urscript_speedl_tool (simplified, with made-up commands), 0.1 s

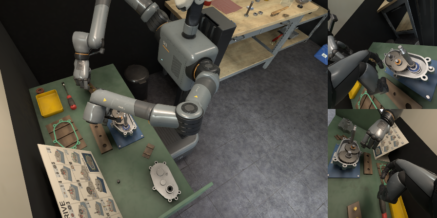R -309 795 672, 0 100 0, -7 0 -100, 7, tips 17 30 108, 25 63 109, 6 44 75, -13 40 66. L -191 834 507, -6 100 -1, 2 -1 -100, 14, tips 17 -25 107, 26 -68 109, 6 -44 75, -13 -40 67. Base. Camera 1807, 8 82 57, 99 -10 0

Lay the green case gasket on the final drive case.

right: speedl(in_tool([0.000, 0.000, 0.000, 0.00, 0.00, 0.00]), a=5)
right: rq_move(237)
right: set_thumb([0.000, 0.000, 0.000])
right: set_index([0.000, 0.000, 0.000])
right: set_middle([0.000, 0.000, 0.000])
right: set_ring([0.000, 0.000, 0.000])
left: speedl(in_tool([0.000, 0.000, 0.000, 0.00, 0.00, 0.00]), a=5)
left: rq_move(216)
left: set_thumb([0.000, 0.000, 0.000])
left: set_index([0.000, 0.000, 0.000])
left: set_middle([0.000, 0.000, 0.000])
left: set_ring([0.000, 0.000, 0.000])
set_base([0.000, 0.000, 0.00])
